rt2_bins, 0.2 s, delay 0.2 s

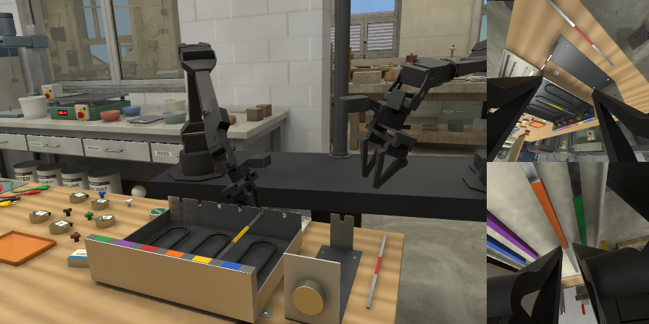R 333 -186 820, 9 50 -86, -99 16 0, 14. L 488 92 990, 11 -35 -93, 96 28 1, 66. Camera 1230 69 1239, -91 -29 -28, -29 96 -5

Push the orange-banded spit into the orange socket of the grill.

0 128 129 128 129 127 129 252 128 128 128 128 128 128 0
